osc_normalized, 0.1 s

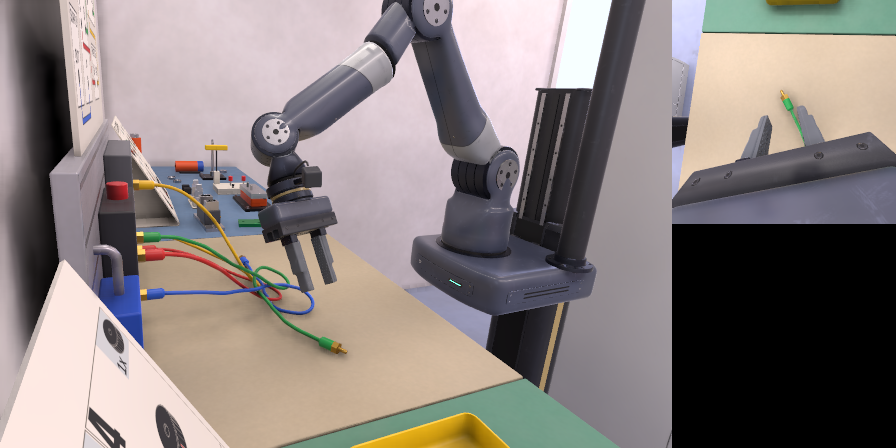R 509 155 951, -19 46 -87, 93 37 0, 38. Base. Camera 755 705 1209, -42 -86 -27, -90 42 7

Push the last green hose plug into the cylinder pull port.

[-0.004, 0.032, -0.068, -0.020, 0.000, -0.015, 0.31, 0.000, 0.000, 0.000]
